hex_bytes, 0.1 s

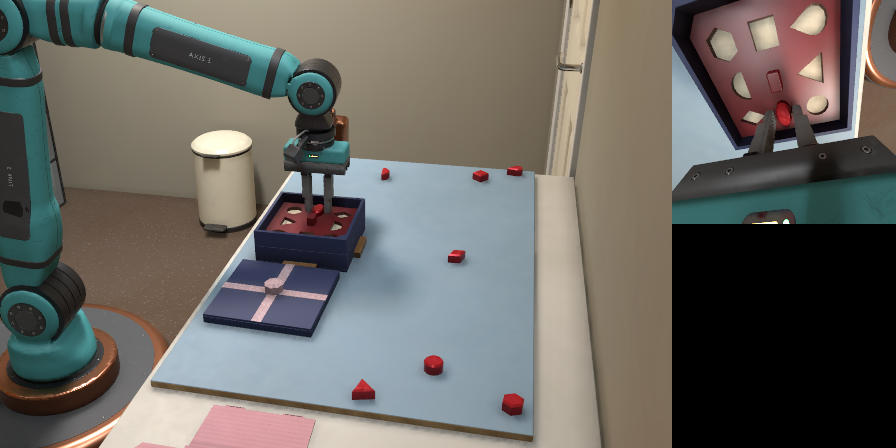R -42 622 1274, 0 100 0, -97 0 22, 25. Base. Camera 695, -1 46 89, 100 1 0

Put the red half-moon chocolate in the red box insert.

8008007AA800800800C55800800800
